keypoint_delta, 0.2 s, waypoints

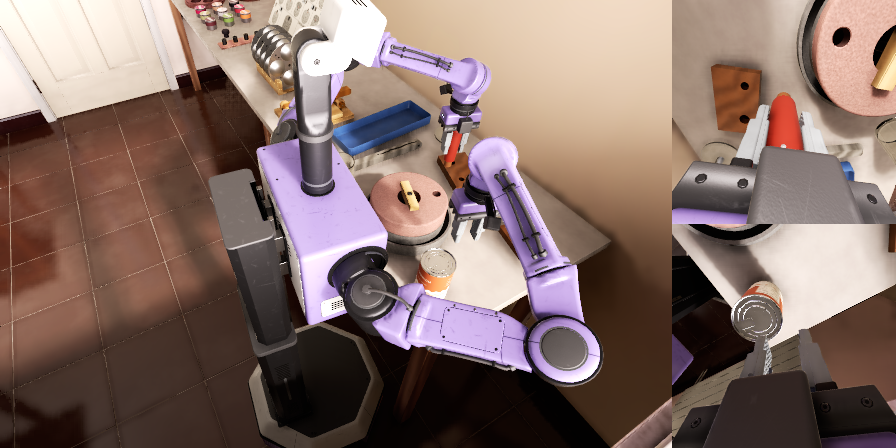R 281 672 562, 0 100 0, 99 0 16, 33. L 322 698 901, 0 100 0, -99 0 -16, 33. Base. Camera 886, 0 75 66, 100 0 0

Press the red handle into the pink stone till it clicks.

R500500500 L472473440508499501489500498 B500500500
